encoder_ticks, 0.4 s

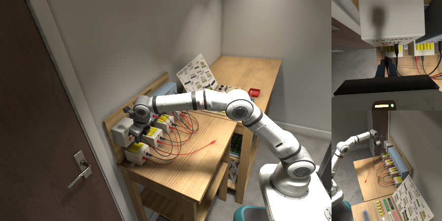R joints -1 36 59 -8 67 24, 768 -22 178, 31 -13 -94, -36 -93 0, 10. Torso joints 361. Base. Camera 454 681 821, 18 -81 -55, -98 -14 -12
2041,2459,2716,1955,2812,2320,10,361,0,0,2048

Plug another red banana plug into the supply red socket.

2045,2481,2687,1956,2814,2327,0,361,0,0,2048
